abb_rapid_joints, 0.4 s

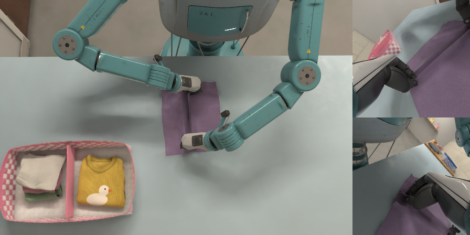R joints 72 51 -91 126 75 -47 -22, 338 -90 794, 0 0 -100, -5 100 0, 0, tips 17 41 122, 22 54 124, 5 55 124. L joints 78 4 -83 59 92 -53 -42, 537 -81 794, 0 0 -100, -5 100 0, 0, tips 15 -40 123, 21 -52 125, 4 -50 123. Torso joints 244. Base. Camera 741 -132 2042, -23 0 -97, -1 100 0
T_ROB_R: MoveAbsJ [71.9,50.7,-90.9,125.7,74.5,-46.7,-21.5], vmax, fine, tool0;
T_ROB_R: g_MoveTo 0.0;
T_ROB_R: Set_thumb [16.8,40.9,122.3];
T_ROB_R: Set_index [22.3,54.1,124.2];
T_ROB_R: Set_middle [5.0,54.9,124.2];
T_ROB_L: MoveAbsJ [78.3,4.2,-82.6,59.3,91.7,-53.4,-41.5], vmax, fine, tool0;
T_ROB_L: g_MoveTo 0.0;
T_ROB_L: Set_thumb [15.0,-39.6,123.0];
T_ROB_L: Set_index [20.9,-52.2,124.8];
T_ROB_L: Set_middle [4.5,-49.7,123.0];
Set_torso [244.0];
Set_base [0.0,0.0,0.0];

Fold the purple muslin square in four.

T_ROB_R: MoveAbsJ [71.9,50.7,-91.0,125.7,74.6,-47.0,-21.5], vmax, fine, tool0;
T_ROB_R: Set_thumb [18.5,66.0,110.3];
T_ROB_R: Set_index [19.8,37.9,116.8];
T_ROB_R: Set_middle [5.1,46.5,120.0];
T_ROB_L: MoveAbsJ [78.2,4.3,-82.7,59.6,91.5,-53.4,-41.3], vmax, fine, tool0;
T_ROB_L: Set_thumb [18.4,-67.7,110.1];
T_ROB_L: Set_index [19.3,-32.9,115.8];
T_ROB_L: Set_middle [4.2,-43.6,120.7];
Set_base [-0.1,-0.1,0.0];
